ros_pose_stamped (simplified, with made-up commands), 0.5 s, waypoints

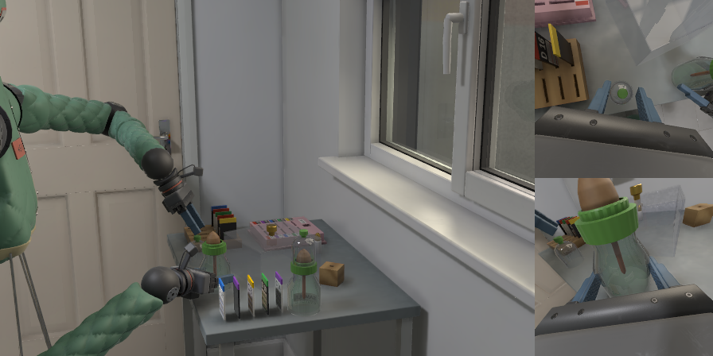R 595 -48 37, 73 65 -22, 66 -75 0, 78. L 585 146 105, 47 -18 -86, -36 -93 0, 44. Base. Camera 312 -1685 709, 24 94 -25, 97 -26 -2
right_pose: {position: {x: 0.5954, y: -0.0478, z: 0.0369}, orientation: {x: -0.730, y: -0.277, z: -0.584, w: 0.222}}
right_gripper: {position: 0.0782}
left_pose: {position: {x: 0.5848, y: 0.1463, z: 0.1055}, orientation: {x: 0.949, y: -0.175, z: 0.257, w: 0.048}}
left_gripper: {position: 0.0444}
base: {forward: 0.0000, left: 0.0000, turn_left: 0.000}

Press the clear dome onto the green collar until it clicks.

right_pose: {position: {x: 0.5959, y: -0.0477, z: 0.0366}, orientation: {x: -0.727, y: -0.277, z: -0.587, w: 0.223}}
right_gripper: {position: 0.0700}
left_pose: {position: {x: 0.5849, y: 0.1447, z: 0.1021}, orientation: {x: 0.949, y: -0.176, z: 0.257, w: 0.048}}
